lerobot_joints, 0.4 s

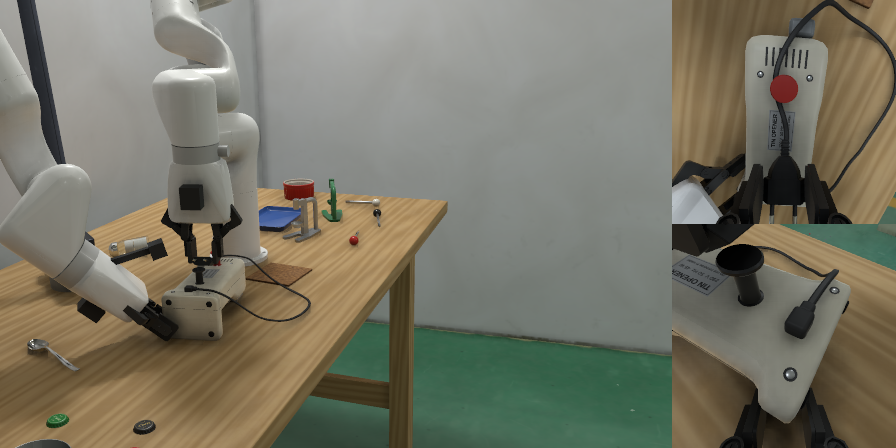R joints 47 16 3 139 133 24 -156, 347 45 32, 18 68 -71, 97 -25 0, 30. L joints -11 -23 46 149 21 52 159, 337 135 138, -3 2 -100, 63 78 -1, 34. Camera 1381 -297 502, -80 53 -28, 56 83 -2
{"right_j1.pos": 46.5, "right_j2.pos": 16.2, "right_j3.pos": 2.9, "right_j4.pos": 139.3, "right_j5.pos": 133.2, "right_j6.pos": 24.3, "right_j7.pos": -155.6, "right_grip.pos": 34, "left_j1.pos": -11.2, "left_j2.pos": -23.0, "left_j3.pos": 45.7, "left_j4.pos": 148.5, "left_j5.pos": 21.0, "left_j6.pos": 52.0, "left_j7.pos": 159.1, "left_grip.pos": 38}

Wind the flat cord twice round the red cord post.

{"right_j1.pos": 46.3, "right_j2.pos": 16.2, "right_j3.pos": 3.0, "right_j4.pos": 139.4, "right_j5.pos": 132.6, "right_j6.pos": 24.6, "right_j7.pos": -155.3, "right_grip.pos": 0, "left_j1.pos": -23.1, "left_j2.pos": 0.9, "left_j3.pos": 50.6, "left_j4.pos": 131.5, "left_j5.pos": -2.4, "left_j6.pos": 52.9, "left_j7.pos": 166.9, "left_grip.pos": 0}
